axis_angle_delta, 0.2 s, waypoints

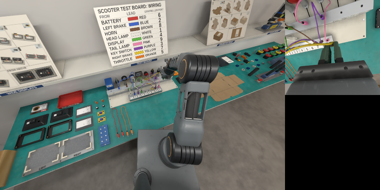R 612 -22 975, 34 10 -94, 27 -96 0, 12. Base. Head 0 55. Camera 12 167 1559, 57 0 -82, 0 -100 0

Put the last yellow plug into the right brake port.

position: 5.3 -2.4 -1.3; rotation: 0.24 -0.92 0.31 9.7; gripper: 0.0
head: -0.1 -0.1
